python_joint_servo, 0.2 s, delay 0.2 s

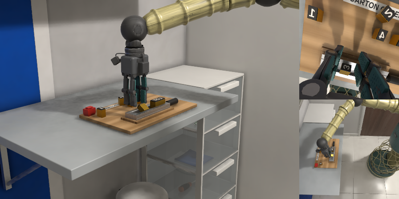R joints 103 7 64 66 112 74 59, 885 105 68, 0 1 -100, -9 -100 -1, 37. Torso joints 651. Camera 184 1013 402, 55 -78 -28, -82 -58 -1
arm.servo_j([1.794, 0.118, 1.124, 1.158, 1.956, 1.285, 1.027])
arm.gripper.move(0.037)
torso.move(0.651)

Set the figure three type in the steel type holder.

arm.servo_j([1.790, 0.118, 1.118, 1.164, 1.946, 1.273, 1.036])
